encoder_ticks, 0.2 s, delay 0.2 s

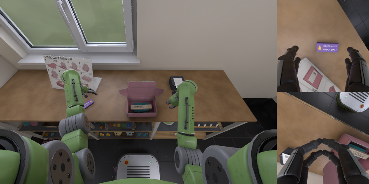R joints 7 -31 68 78 49 -131 -75, 465 -237 943, 20 0 -98, -43 90 -9, 0, tips 19 -8 146, 18 4 146, -18 5 146, -18 -8 146. L joints 24 5 59 34 38 -117 -29, 542 405 902, 5 4 -100, -71 70 0, 126, tips 19 74 147, 18 -74 147, -18 -74 147, -18 74 147. Torso joints 762. Base. Head 0 54. Camera 106 1 1599, 58 0 -81, 0 -100 0
2125,1696,2826,2934,2602,562,1195,0,19,-8,146,18,4,146,-18,5,146,-18,-8,146,2317,2107,2725,2438,2483,713,1719,126,19,74,147,18,-74,147,-18,-74,147,-18,74,147,762,0,0,2048,2049,2667

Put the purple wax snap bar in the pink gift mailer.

2124,1696,2826,2934,2602,561,1196,0,19,-6,145,18,1,145,-18,2,145,-18,-4,145,2348,2137,2688,2432,2464,745,1671,126,19,74,147,18,-74,147,-18,-74,147,-18,74,147,762,0,0,2048,2049,2667
